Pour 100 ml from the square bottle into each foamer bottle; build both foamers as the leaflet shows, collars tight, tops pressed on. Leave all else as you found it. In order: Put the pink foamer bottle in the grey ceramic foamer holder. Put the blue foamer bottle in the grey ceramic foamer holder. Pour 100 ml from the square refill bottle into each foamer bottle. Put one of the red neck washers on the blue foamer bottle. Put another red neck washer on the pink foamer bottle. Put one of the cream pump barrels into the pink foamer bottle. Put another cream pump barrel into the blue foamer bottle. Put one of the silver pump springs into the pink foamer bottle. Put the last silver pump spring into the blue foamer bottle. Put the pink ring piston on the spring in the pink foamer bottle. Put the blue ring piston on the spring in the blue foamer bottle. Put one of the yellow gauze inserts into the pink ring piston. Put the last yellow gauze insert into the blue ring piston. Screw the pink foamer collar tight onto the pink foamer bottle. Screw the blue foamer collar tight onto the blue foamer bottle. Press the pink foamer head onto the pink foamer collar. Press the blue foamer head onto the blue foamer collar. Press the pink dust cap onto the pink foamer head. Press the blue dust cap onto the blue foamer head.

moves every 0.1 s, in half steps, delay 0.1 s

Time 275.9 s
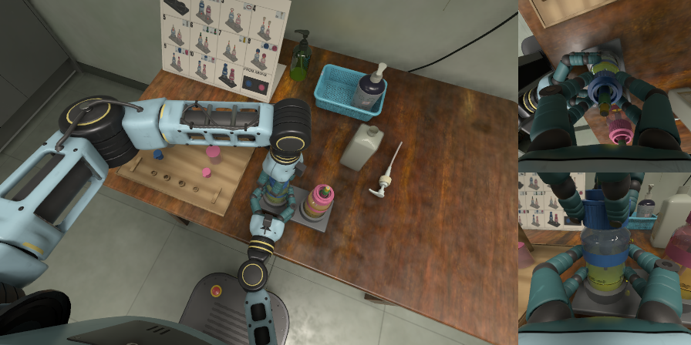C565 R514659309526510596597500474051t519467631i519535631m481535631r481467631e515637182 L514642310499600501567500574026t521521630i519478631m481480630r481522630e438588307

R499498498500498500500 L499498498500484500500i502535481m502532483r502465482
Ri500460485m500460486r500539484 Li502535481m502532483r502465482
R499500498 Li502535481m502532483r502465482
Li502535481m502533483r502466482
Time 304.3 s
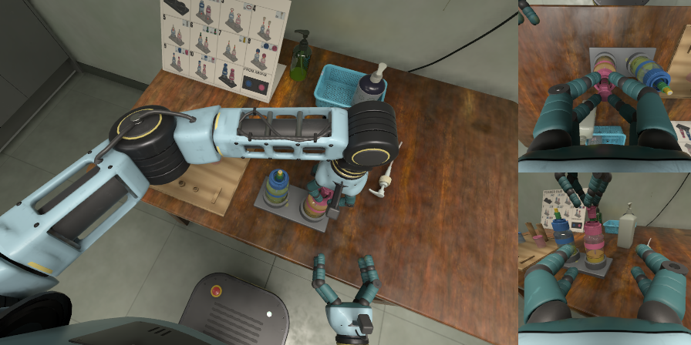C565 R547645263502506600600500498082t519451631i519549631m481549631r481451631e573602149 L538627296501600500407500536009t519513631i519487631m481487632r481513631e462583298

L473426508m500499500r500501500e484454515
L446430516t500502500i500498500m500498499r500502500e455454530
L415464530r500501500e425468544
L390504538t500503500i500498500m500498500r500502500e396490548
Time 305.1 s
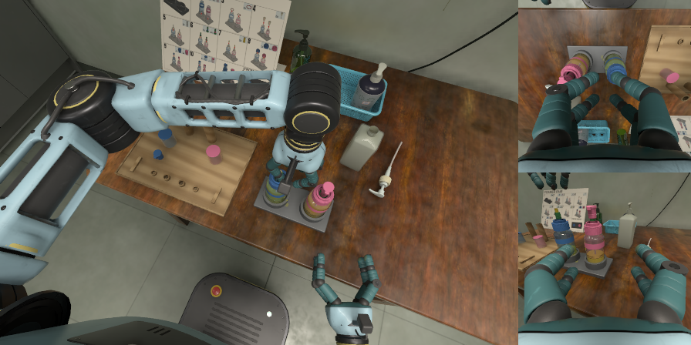C565 R547645264502507600600500498082t519451631i519549631m481549631r481451631e573601149 L514620305501600501407501536016t519516631i519484631m481484631r481516631e435578309

L377546542
L375546544t500503500i500497500m500497500r500502500
L375546544i500498500
L377546544t500503500i500497500m500497500r500502500
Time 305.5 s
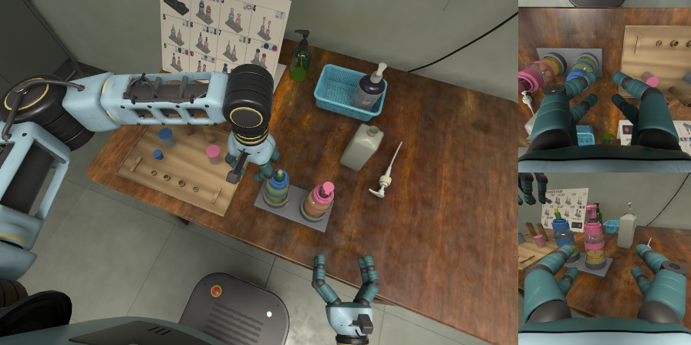C565 R547645263501506600600500499082t519451631i519549631m481549631r481451631e573601149 L491629314501600501407501536022t519519631i519481631m481481631r481519631e414582308

L377546542i500498500m500498500
L379546541t500502500i500497500m500497500r500503500
L379544541i500498500m500498500e402502459
L379544543t500502500i500498500m500498500r500503500e407494455
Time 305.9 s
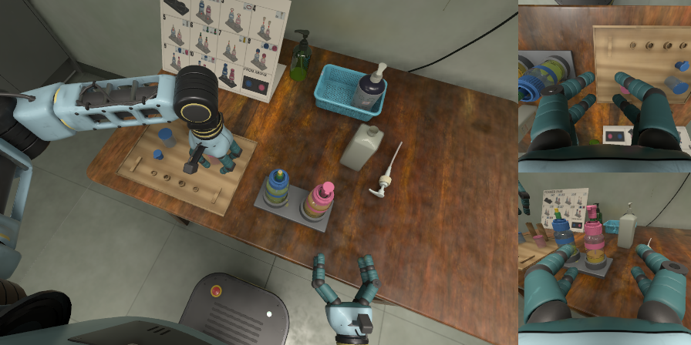C565 R547645263501506600600500499082t519451631i519549631m481549631r481451631e573601149 L473636320501600500407501536027t519521631i519478631m481478631r481521632e396584302

L379544543
L379544541t500503500i500498500m500498500r500503500
L381544540i500498500m500498500
L381544542t500503500i500497500m500497500r500503500
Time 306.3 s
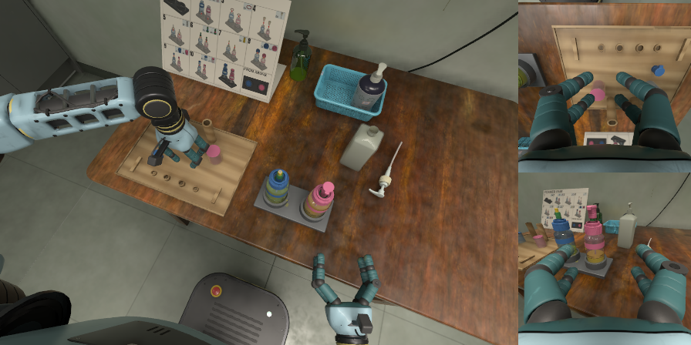C565 R547645263502506600600500498082t519451631i519549631m481549631r481451631e573601149 L452644327501600500407500536031t519524631i519476631m481476631r481524632e381583293

L381544542
L385546541t500502500i500498500m500497500
L398550535
L418556527i500499500
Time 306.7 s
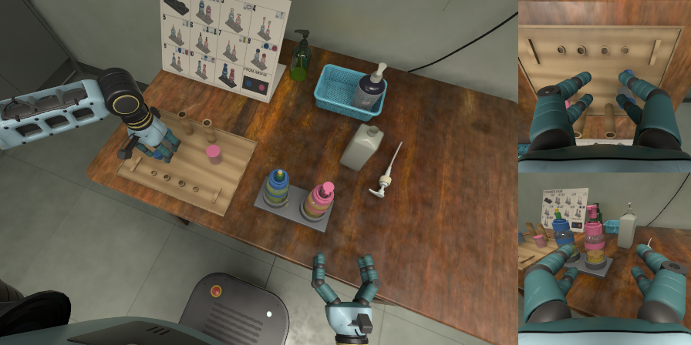C565 R547645264502507600600500498082t519451631i519549631m481549631r481451631e573602149 L432652334500600500407501536036t519527631i519474631m481474631r481526632e373583286

L448556516
L473550508
L492532500
hold
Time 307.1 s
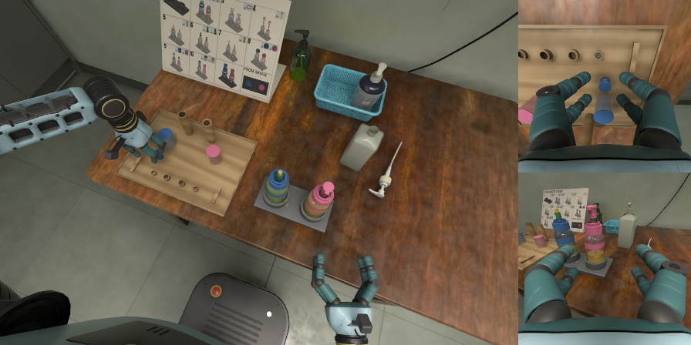C565 R547645264502507600600500498082t519451631i519549631m481549631r481451631e573602149 L423661338500600500407500536037t519527631i519473631m481473631r481526632e373584285

hold
hold
hold
hold
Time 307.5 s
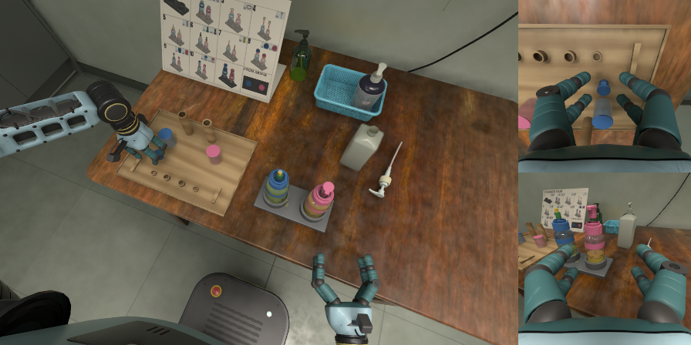C565 R547645264502507600600500498082t519451631i519549631m481549631r481451631e573602149 L423662337500600500407500536037t519527631i519473631m481473631r481526632e373584285

hold
hold
hold
L502498499
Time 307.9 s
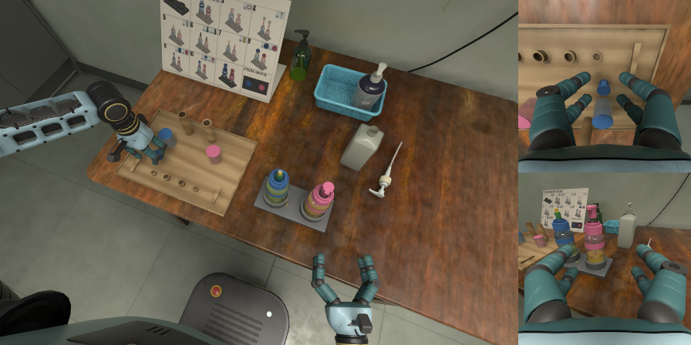C565 R547645264502507600600500498082t519451631i519549631m481549631r481451631e573602149 L423662337500600500407500536037t519527631i519473631m481473631r481526632e373584285

hold
hold
L501500498
hold
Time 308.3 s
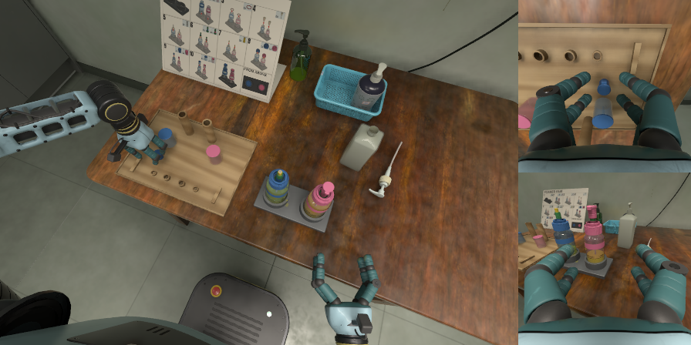C565 R547645264502507600600500498082t519451631i519549631m481549631r481451631e573602149 L423662338500600500407500536037t519527631i519473631m481473631r481526632e373584285

hold
L501510498t500499500m500501500
L501522498i500501500m500502500r500499500
L499532498
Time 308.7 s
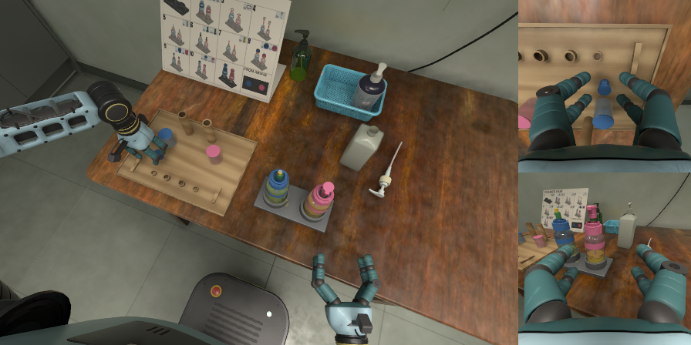C565 R547645263502507600600500498082t519451631i519549631m481549631r481451631e573602149 L424663337500600500407500536037t519527631i519473631m481473631r481526632e373585285

L499534498t500498499i500502499m500502499r500497499
L499534498t500499500i500501500m500501500r500499500
L499532498t500499500
L499522498
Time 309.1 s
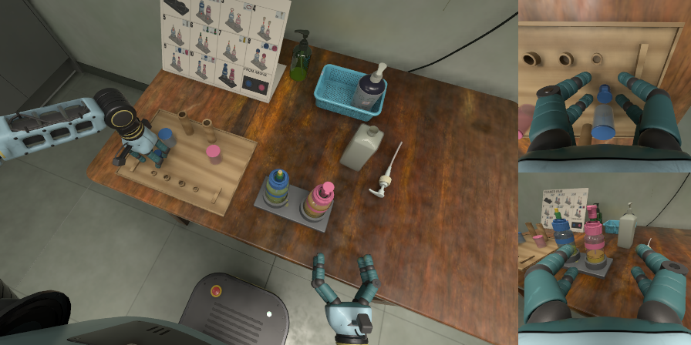C565 R547645264502507600600500498082t519451631i519549631m481549631r481451631e573602149 L424669337500600500407500536034t519525631i519475631m481475631r481525631e374587286

hold
hold
Lt500495500i500505500m500506500r500494500
hold
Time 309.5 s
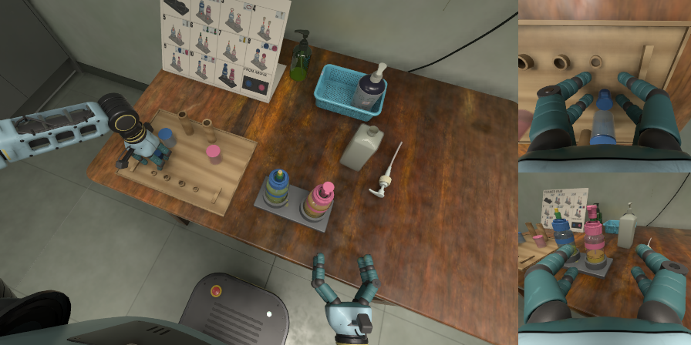C565 R547645264502507600600500498082t519451631i519549631m481549631r481451631e573602149 L424671337500600500407500536034t519525631i519475631m481475631r481525632e375587286

Lt500495500i500506500m500506500r500494500
Lt500495500i500506500m500506500r500494500
Lt500495500i500505500m500505500
Lt500497499i500505498m500505498r500494498
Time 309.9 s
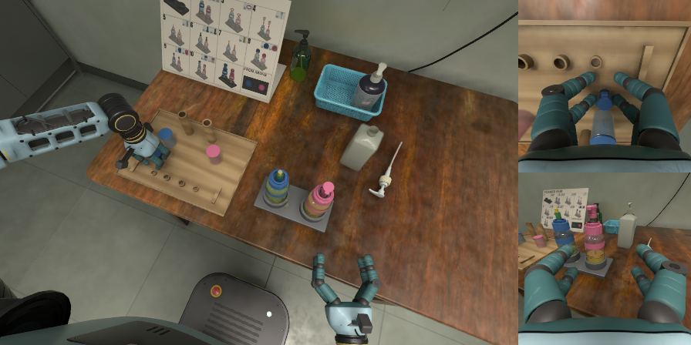C565 R547645264502507600600500498082t519451631i519549631m481549631r481451631e573602149 L424671337500600500407500536020t519518631i519482631m481482631r481518632e375587286

L501494498t500493497i500511496m500512495r500488495
L501474498t500499500i500501500m500502499r500498499
L504448499m500502500r500498500
L515418495e491470497
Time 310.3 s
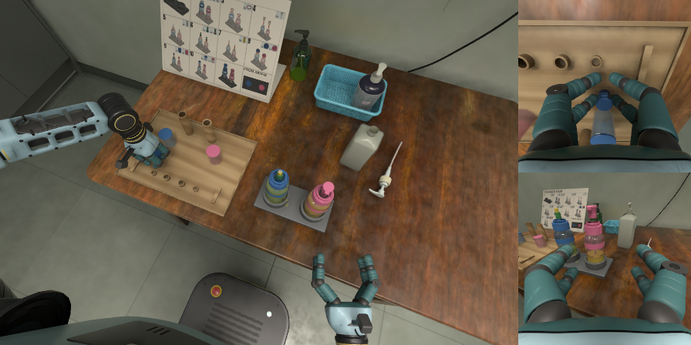C565 R547645264502507600600500498082t519451631i519549631m481549631r481451631e573602149 L424669337500600500407500536009t519514630i519488630m481483631r481517631e374586286

L533402490i500498501m500503500
L566410482m500504499r500496499
L596428473
L618444468m500505499
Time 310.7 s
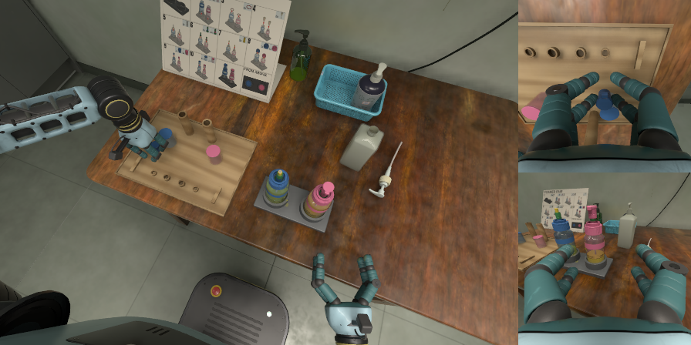C565 R547645263502506600600500498082t519451631i519549631m481549631r481451631e573602149 L430654336500600501407500536013t519515631i519485631m481483632r481517632e375583287

L626450466r500495499
L627450465m500505499
L626450466m500505499r500494498
L626450466m500506498
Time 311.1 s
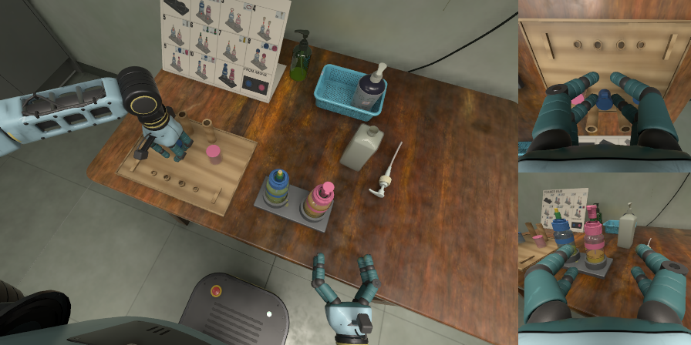C565 R547645264502507600600500498082t519451631i519549631m481549631r481451631e573602149 L452646331499600500407499536014t519515631i519485631m481483632r481517632e386585297

L626452466e593496551
L626452466r500494498
L626452466m500507498
L626452466r500493498
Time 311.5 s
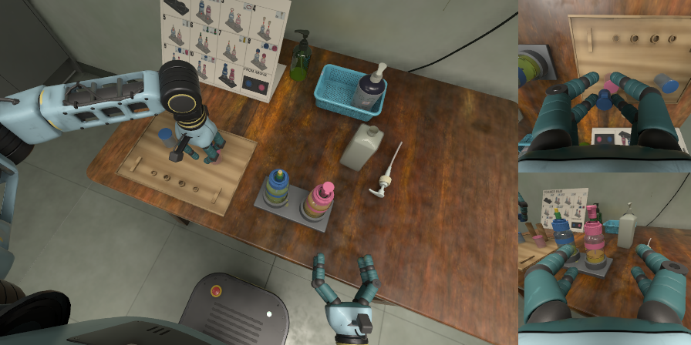C565 R547645264502507600600500498082t519451631i519549631m481549631r481451631e573601149 L473637325499600500407499536014t519515631i519485631m481483632r481517632e403584305

L625452464r500493497
L624450467m500507497
L623452465m500508497r500492497e622476511
L619452466
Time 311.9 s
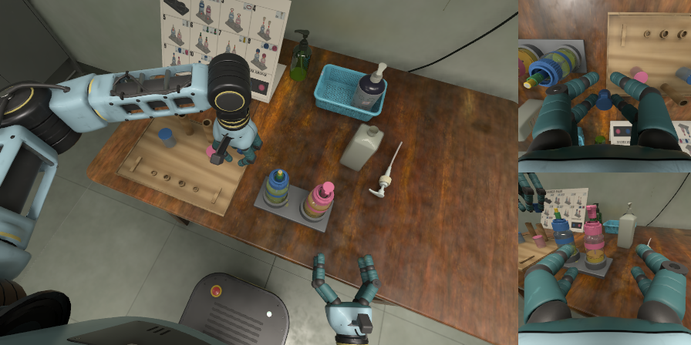C565 R547645263502507600600500498082t519451631i519549631m481549631r481451631e573601149 L495629320499600500407499536014t519515631i519485631m481483632r481516631e423582309

L612458468
L589476475m500508497
L562496483m500509497r500491497
L531506491
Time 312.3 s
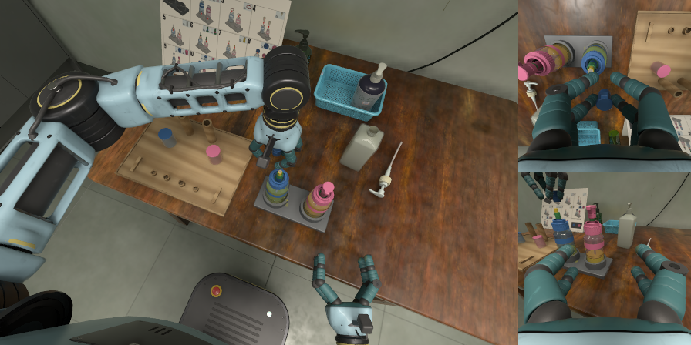C565 R547645263502506600600500498082t519451631i519549631m481549631r481451631e573602149 L514623315499600500407499536014t519515631i519485631m481484631r481516631e439579308

hold
L499502498
Lr500490497
L498500499500500500500m500510497
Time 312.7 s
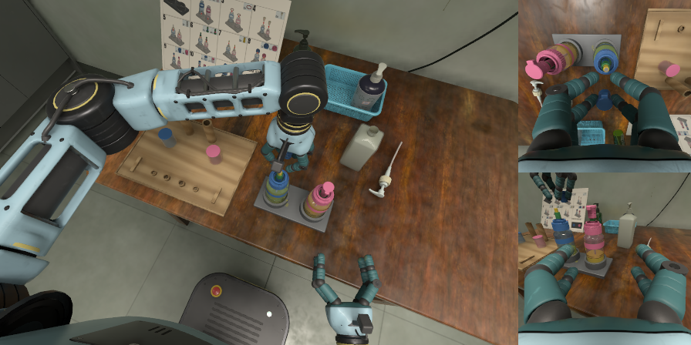C565 R547645263502506600600500498082t519451631i519549631m481549631r481451631e573602149 L516624315500600500407500536014t519515631i519485631m481484631r481516631e441579307

hold
hold
Lm500510496
Lm500511496r500489497
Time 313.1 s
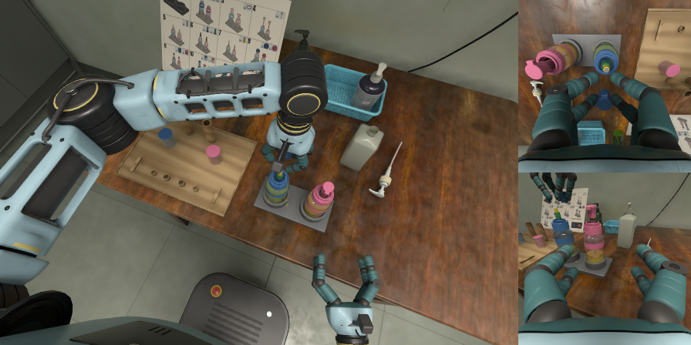C565 R547645263502506600600500498082t519451631i519549631m481549631r481451631e573602149 L516624315499600500407499536014t519515631i519485631m481484632r481516631e441579307

L496498499
L494500500r500489496
Lr500488496
Lm500511496
